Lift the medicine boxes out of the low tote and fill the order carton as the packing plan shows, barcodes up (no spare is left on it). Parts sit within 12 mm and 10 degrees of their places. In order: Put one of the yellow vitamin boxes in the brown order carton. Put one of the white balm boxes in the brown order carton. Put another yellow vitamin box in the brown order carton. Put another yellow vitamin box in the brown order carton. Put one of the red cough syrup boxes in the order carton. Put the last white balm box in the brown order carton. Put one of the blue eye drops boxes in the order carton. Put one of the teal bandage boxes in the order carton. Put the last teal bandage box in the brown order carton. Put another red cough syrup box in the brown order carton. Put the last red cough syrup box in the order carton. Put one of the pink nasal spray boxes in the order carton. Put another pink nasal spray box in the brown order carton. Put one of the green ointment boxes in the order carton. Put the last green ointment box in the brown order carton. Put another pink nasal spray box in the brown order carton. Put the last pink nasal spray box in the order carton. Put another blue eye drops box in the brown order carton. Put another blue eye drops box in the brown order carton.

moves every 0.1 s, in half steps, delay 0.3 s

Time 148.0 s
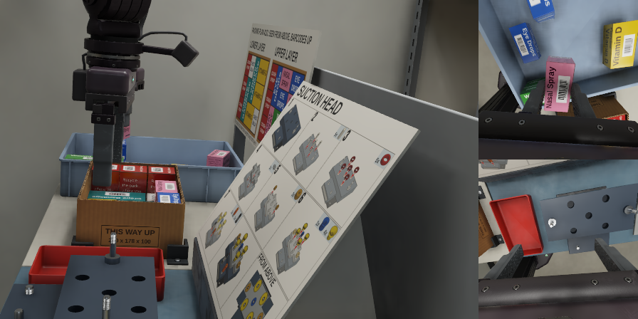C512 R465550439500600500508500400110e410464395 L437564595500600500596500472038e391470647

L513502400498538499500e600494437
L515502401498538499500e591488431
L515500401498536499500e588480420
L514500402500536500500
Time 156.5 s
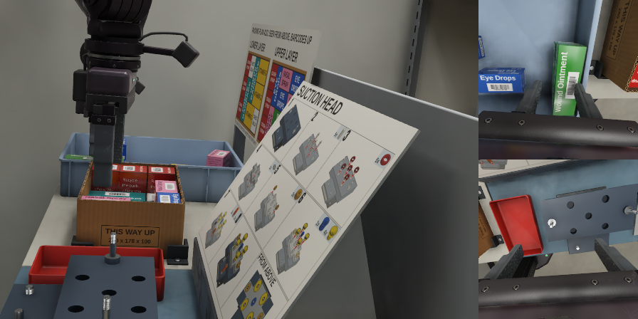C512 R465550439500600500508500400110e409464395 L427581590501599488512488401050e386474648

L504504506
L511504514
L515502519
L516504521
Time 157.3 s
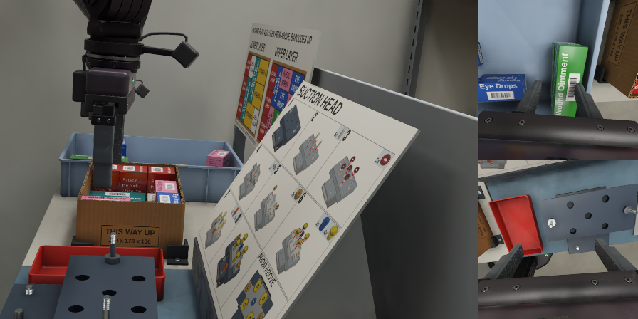C512 R465551439500600500508500400110e410464395 L430582592502599485512485402051e385474648

L500496504
L499488502504498500500
L498480495511500501500
L499474488519500502500
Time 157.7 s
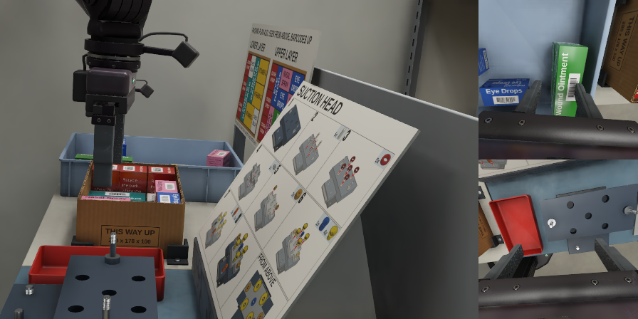C512 R465551439500600500508500400110e410464395 L432582594502599485512485402051e385474648

L501482485519500502500
L502492483515500501500
L501498489
hold
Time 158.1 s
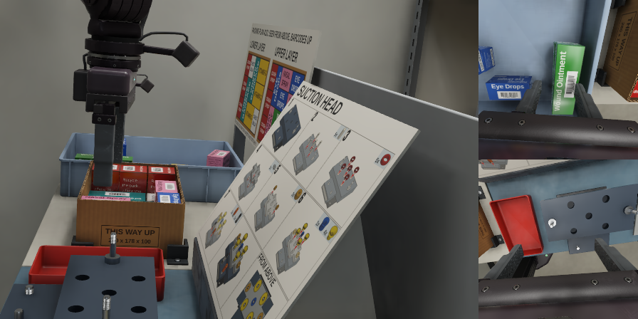C512 R465550439500600500508500400110e409464395 L432579594501600493513493401050e389473647

hold
hold
L496508498
L497516496
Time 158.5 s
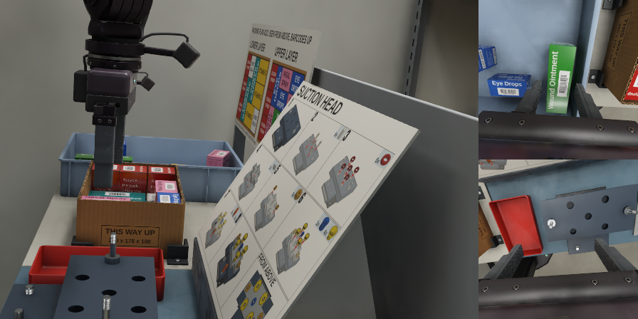C512 R465551439500600500508500400110e409464395 L433578591500600500513500401050e395473645

L496522498
L496526498
L497516501
L497504501
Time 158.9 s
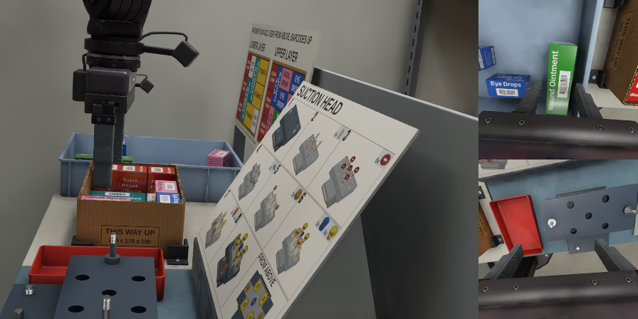C512 R465550439500600500508500400110e409464395 L432580591500600500513500401050e396474645

hold
L498498499500500500482
hold
hold
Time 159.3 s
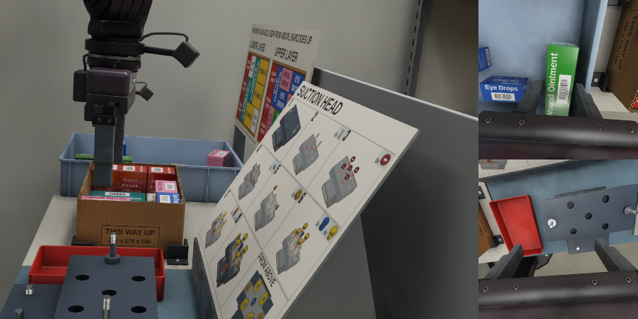C512 R465550439500600500508500400110e409464395 L432583591500600500513500401050e397475644

hold
L497500501
hold
hold
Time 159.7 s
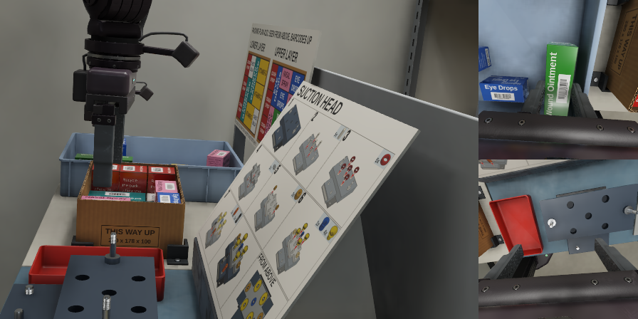C512 R465550439500600500508500400110e409464395 L432583590500600500513500401039e397475644

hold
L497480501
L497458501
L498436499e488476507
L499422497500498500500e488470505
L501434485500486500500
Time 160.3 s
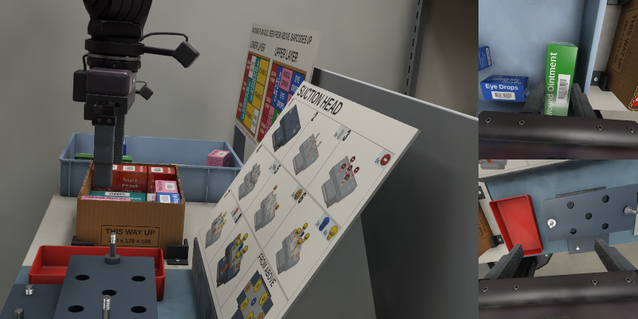C512 R465551439500600500508500400110e409464395 L432582591500600500513500401039e397475644

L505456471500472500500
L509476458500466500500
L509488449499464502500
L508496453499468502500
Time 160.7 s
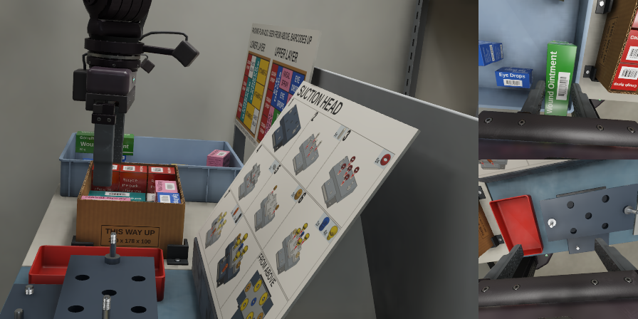C512 R465550439500600500508500400110e409464395 L432566588501600500521500402040e395469645

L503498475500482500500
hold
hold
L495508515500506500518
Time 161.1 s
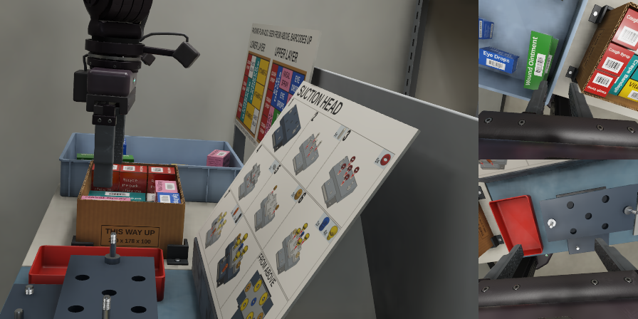C512 R465551439500600500508500400110e409464395 L435564579500600500544500410032e405469641

L492520530500512500500
L491532547500516500500
L488540556500520500500
L486544551500522500500
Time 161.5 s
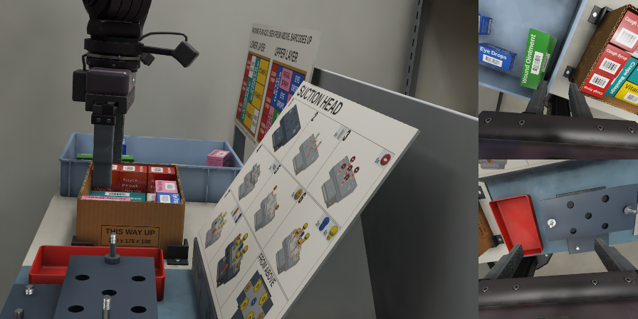C512 R465550439500600500508500400110e409464395 L434564580500600500543500410032e404469641

L491542538501518498500
L495530520501510498500
L498518504
hold
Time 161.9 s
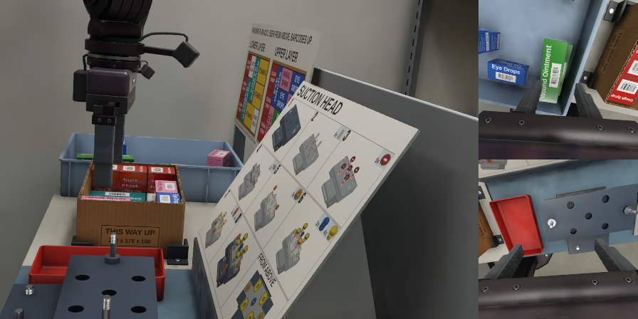C512 R465550439500600500508500400110e409464395 L432574591500600500528500404050e394473646

hold
hold
L497500501
hold
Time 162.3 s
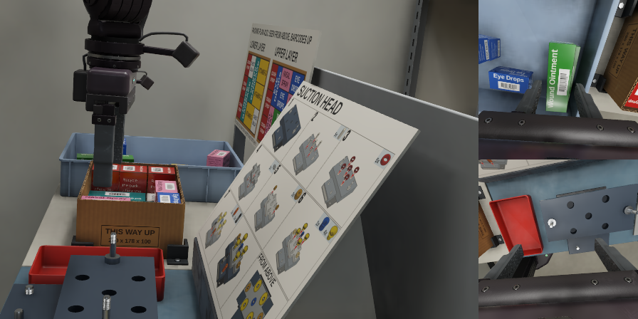C512 R465551439500600500508500400110e409464395 L432578593500600500525500403050e394473646

L499508502
L500516500
L498522499
L498524499
L497516501
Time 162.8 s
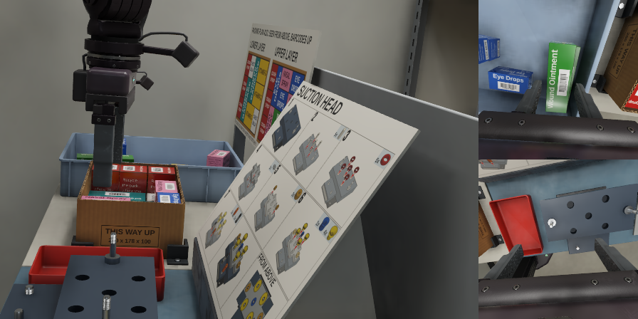C512 R465550439500600500508500400110e409464395 L432579593500600500525500403050e394474646

hold
hold
L498498499498500499482
L500500500
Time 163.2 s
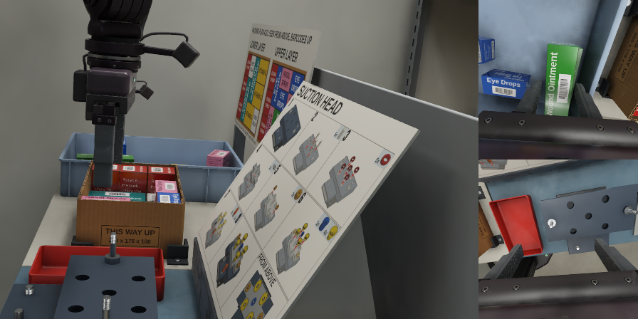C512 R465551439500600500508500400110e409464395 L432583593500600500525500403050e396475645

hold
hold
L497498501
hold
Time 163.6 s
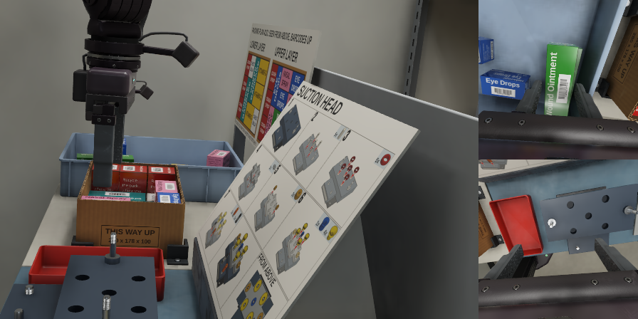C512 R465550439500600500508500400110e409464395 L432583593500600500525499403050e395475645

hold
hold
L498478499
L498456499502500501500
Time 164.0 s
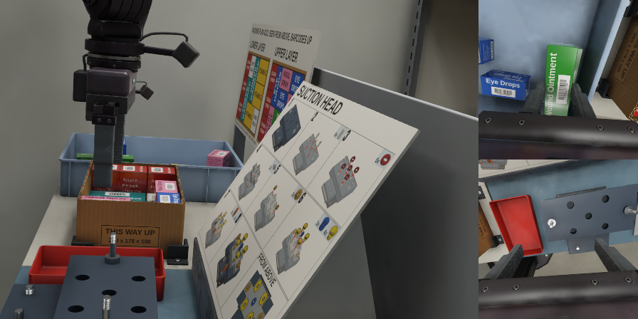C512 R465550439500600500508500400110e409464395 L432583593500600499525499403039e395475645

L498434499e493474505
L497422496500498500500
L501434485500486500500
L505456467500472500500
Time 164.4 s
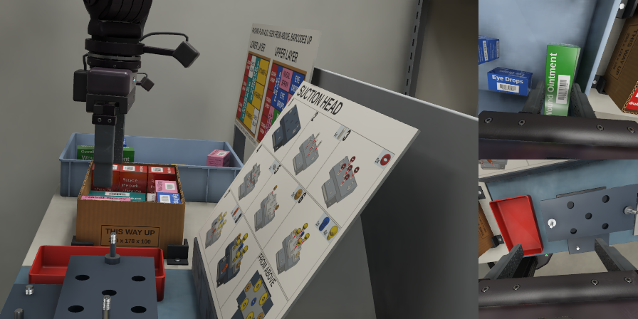C512 R465550439500600500508500400110e409463395 L432575593500600500525500403039e393472646

L508476451500466500500
L510488443499464502500
L512496439500464500500
Re504502502 L510500438500464500500e568498462
